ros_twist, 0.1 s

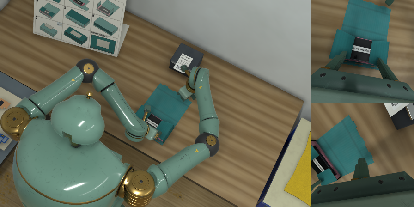R 612 -196 49, -4 17 -98, 93 -36 -10, 0. L 417 -126 39, 50 -6 -87, -10 -99 1, 92. Base. Camera -248 -385 1748, 41 15 -90, 46 -88 6

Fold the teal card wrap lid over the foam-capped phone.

right_twist: {linear: {x: 0.161, y: 0.057, z: -0.044}, angular: {x: -0.51, y: -0.18, z: 0.92}}
right_gripper: {position: 0.000}
left_twist: {linear: {x: 0.000, y: 0.005, z: -0.001}, angular: {x: 0.00, y: 0.00, z: 0.00}}
left_gripper: {position: 0.092}
cmd_vel: {linear: {x: 0.000, y: 0.000}, angular: {z: 0.00}}
